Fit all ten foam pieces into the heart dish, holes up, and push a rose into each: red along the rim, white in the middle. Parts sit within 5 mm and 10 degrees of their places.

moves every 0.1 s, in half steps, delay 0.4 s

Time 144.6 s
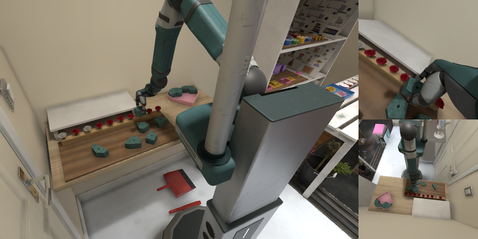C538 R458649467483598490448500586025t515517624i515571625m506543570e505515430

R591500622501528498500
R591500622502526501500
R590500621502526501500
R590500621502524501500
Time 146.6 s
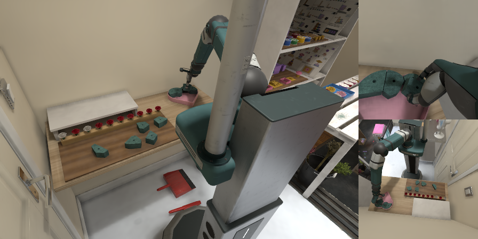C538 R523660556481598502511500599025t515518624i515571625m506543570e542546465

R499508497500492494500
R499516497
R500522500
R497524503500498500500
R496520507
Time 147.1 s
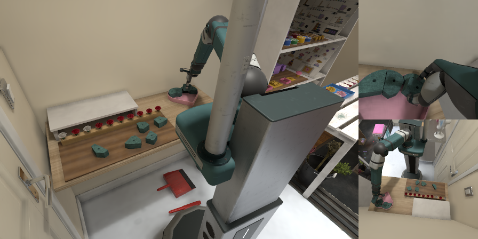C538 R523661555483599502508500600025t515518624i515571625m506543570e542546465

R494516506
R496514505
R499508504
R499504502
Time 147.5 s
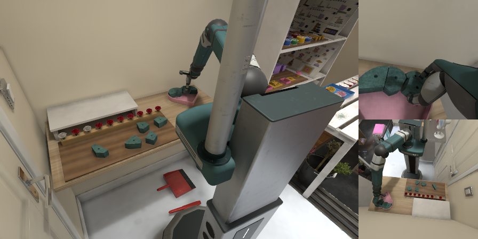C538 R523665556484599501507500600025t515518624i515571625m506543570e542549465

hold
hold
Rt499502500i501498500
Rt500501500i501499500
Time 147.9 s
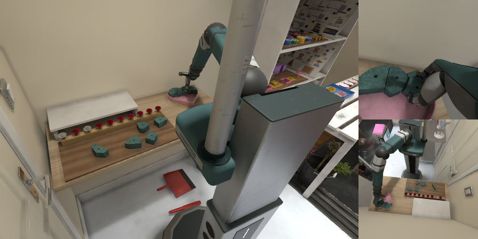C538 R522667557484599501506500600025t515518624i515571625m506543570e541553466

Rt500499500i500501500
Rt500497500i499503500
Rt500495500i499505500
Rt501486500i500516500m500500502
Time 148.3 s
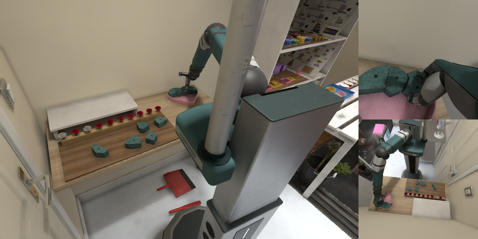C538 R522667557484599501506500600025t515518624i515571625m506543570e541553466

Rt500490500m500500503
Rt500493500m500500503
Rm500500502
hold
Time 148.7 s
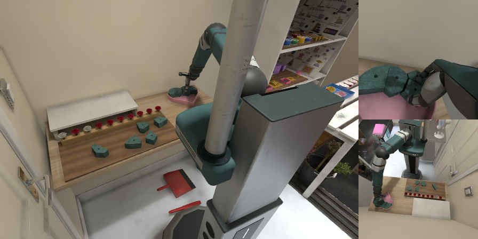C538 R522667557484599501506500600030t515514624i514575625m506543570e541553466

Rm500500501
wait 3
R500496500
R500480500
R501460498
R501450498
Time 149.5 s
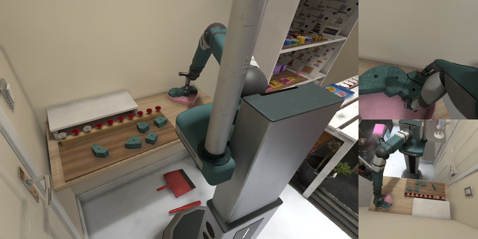C538 R522667557484599501506500600046t515504624i515588625m506543574e541553466

R500452500
R499470502
hold
hold
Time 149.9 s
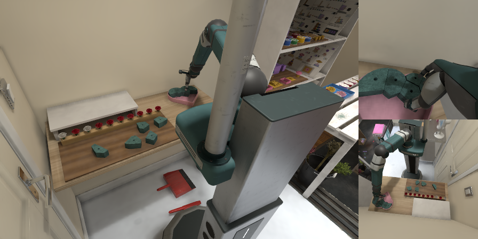C538 R522660557484599501506500600046t515504624i515588625m506543574e542547465

R490492484500498500500
R478486464500494500500
R460482435500490500500
R445488409500488500500
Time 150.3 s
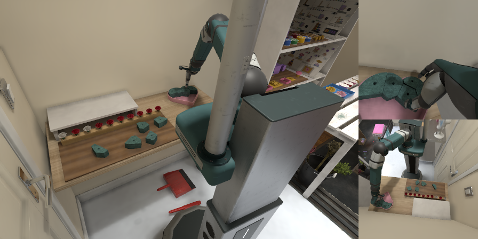C538 R522657557484599501506500600046t515504624i515588625m506543574e542544464

R433494393500484500500
R426498382498482499500
R423500379498480499500
R423500379498480499500
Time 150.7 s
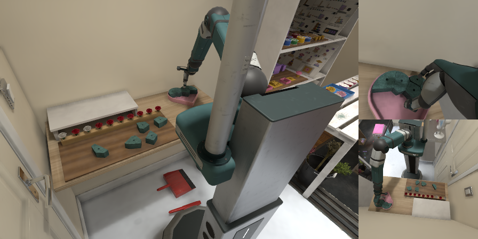C538 R516654547484599501502499600046t515504624i515588625m506543574e539538462

R421502378498478499500
R419500378498476499500
R419500378500476500500
R420502376497474501500
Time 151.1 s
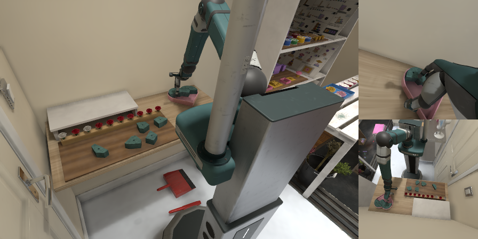C538 R502654524484599499489499599046t515504624i515588625m506543574e532527455

R420502376497474501500
R418500375498472499500
R419500378500470500500
R421504378500470500500
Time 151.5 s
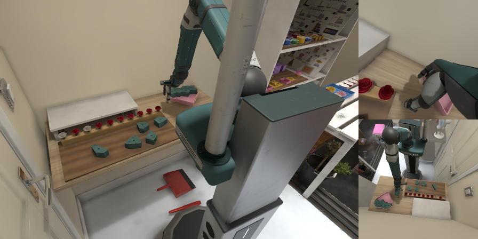C538 R487653499485599497473499596046t515504624i515588625m506543574e522521447

R426514388498472499500
R435524402498474499500
R452530428499482502500
R469528452499488502500
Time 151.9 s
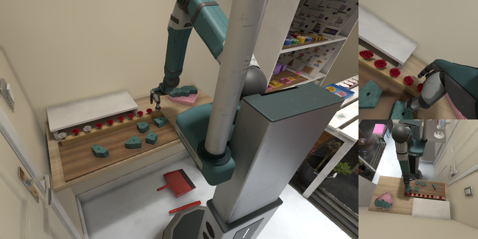C538 R470654472486599493451499587046t515504624i515588625m506543574e508517436

R482516477
hold
R497500497
hold
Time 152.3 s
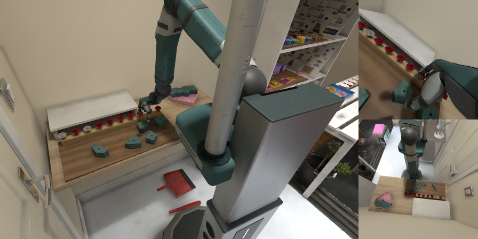C538 R461658458487599491441500580046t515504624i515588625m506543574e501520431

hold
hold
R500514500
R501530503
R501540503
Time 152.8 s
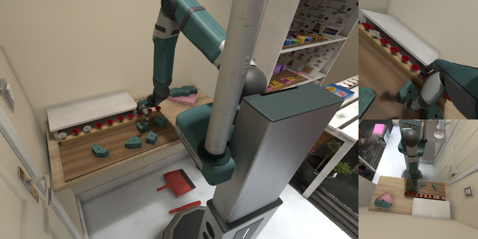C538 R459660456487599491439500579046t515504624i515588625m506543574e498522430

R501540503500502500500
R502534501
R502526501
R500516500500500500500
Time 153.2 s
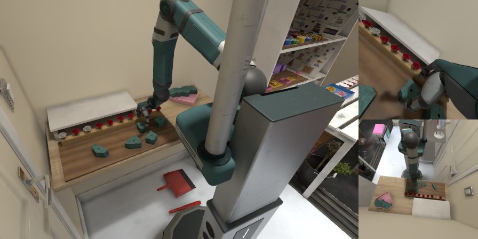C538 R459664456487599491439500579046t515504624i515588625m506543574e497524431

hold
hold
hold
Rt500513500i500488500
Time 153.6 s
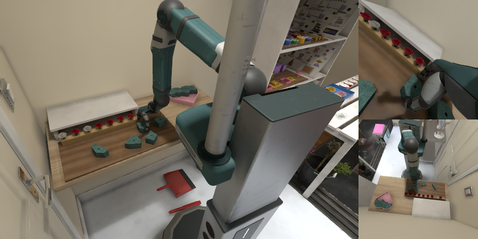C538 R459670456487599490440500580046t515504624i515588625m506543574e495531433

hold
Rt500512500i500488500
Rt500499500i500499500
Rt501500500i501498500m500500499
Rm500500498
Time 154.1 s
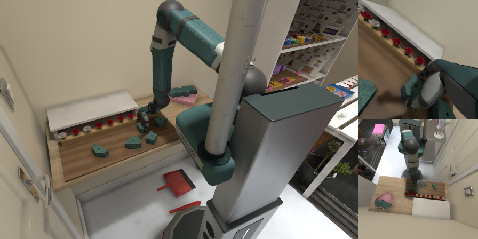C538 R459671456487599490440500580037t515510624i515582625m506543574e495532434

R502500501499504502500t500503500i500497500
R502502501496512507500i500497500m500500498
R504502501491522514500
R506504500487532521500t500503500m500500498
R508504501485538529500
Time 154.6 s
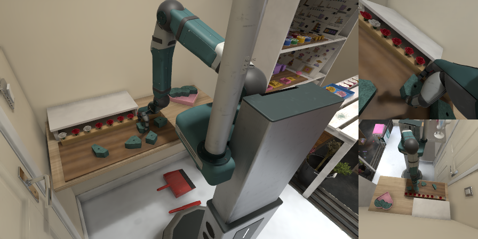C538 R459671456487599490440500580034t516512624i515579625m506543573e495532434

R508504501485542535500t500503500i500497500
R508504501486540538500t500503500
R509504499488536538500
R507504498491528535500t500503500i500497500
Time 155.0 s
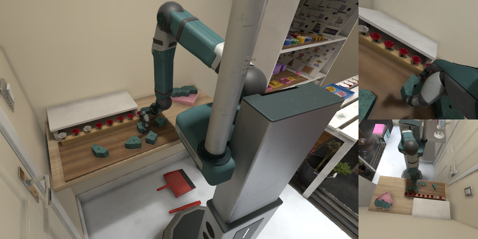C538 R460671456474596487455500589033t515513624i515578626m506543571e495533435

R506504500496520526500
R504502501499512516500
hold
hold
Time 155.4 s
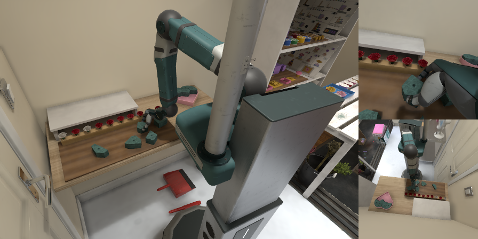C538 R460671456447584489480500598032t515514624i515578626m506543570e494540437

R501500498500500500500
Rt500504500i501496500
hold
hold
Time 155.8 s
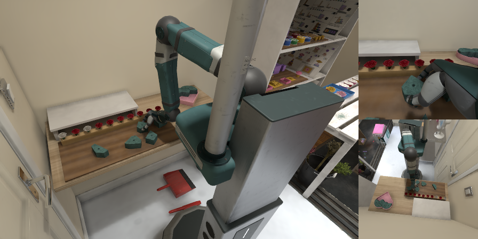C538 R460671456438578492487500599031t515514624i515577626m506543570e493545438

Rt500502500i500499500
Rt500499500i499500500
Rt500497500i500503500
Rt500495500i500505500
Rt500490500i500512500m500500501
Rt500493500m500500503
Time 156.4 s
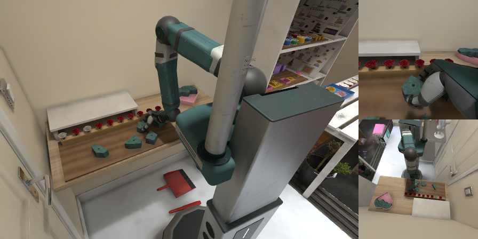C538 R461671456438578492487500599031t515514625i515577626m506543570e493545438

Ri500506499
Rm500500503
hold
hold
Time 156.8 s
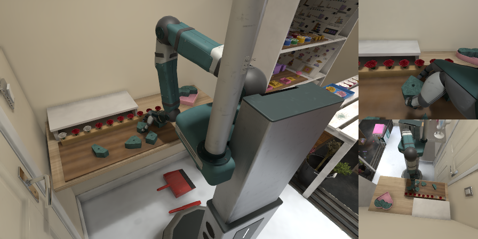C538 R461671456438578492487500599044t515506625i515588626m506543571e493545438

R500490500
R500474500
R497468501502494492500
R496474501504486482500
R494482500506476468500
R491490501510466461500
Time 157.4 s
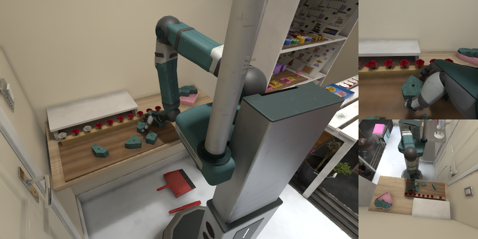C538 R460671456438578492487500599046t515505625i515589625m506543574e493544438

R489494501514458456500
R490496499518452457500
R490496499521448461500
R493498496524446464500
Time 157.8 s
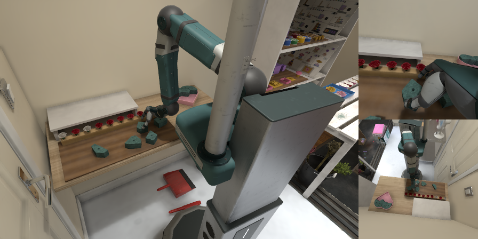C538 R460666456448585489478500598046t515505625i515589625m506543574e495535436

R493496496525444468500
R494498494528442471500
R494500494531442474500
R494500492532444479500
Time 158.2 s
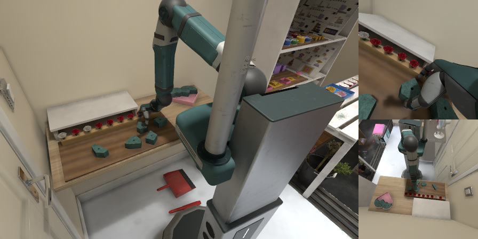C538 R460665456480597488448499585046t515505625i515589625m506543574e496528433

R497500491535444482500
R499502491538446485500
R501504490542446488500
R501504490545448491500
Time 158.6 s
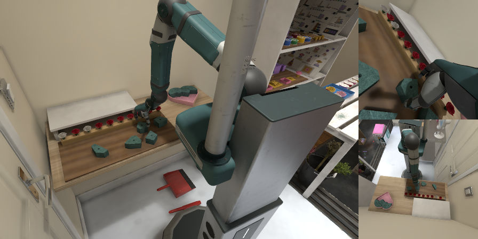C538 R459665456503600505418500557046t515505625i515589625m506543574e495526430

R503504490548454494500
R504504493547460498500
R502510492540468500500
R502516494531478501500
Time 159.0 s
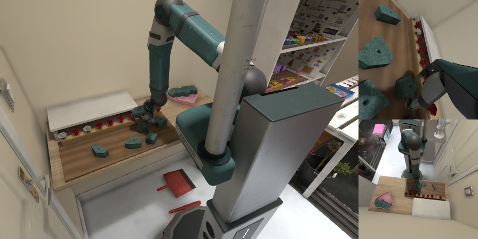C538 R459665455507594534402500522046t515505625i515589625m506543574e493527428

R501524496520488502500
R502528501
R502524501
hold
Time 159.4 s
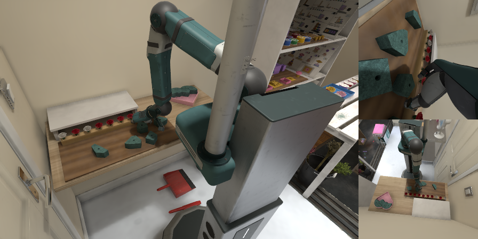C538 R459666455495578562400500492046t515505625i515589625m506543574e489534428

hold
hold
hold
R500500500500500500500t500505500i500493500
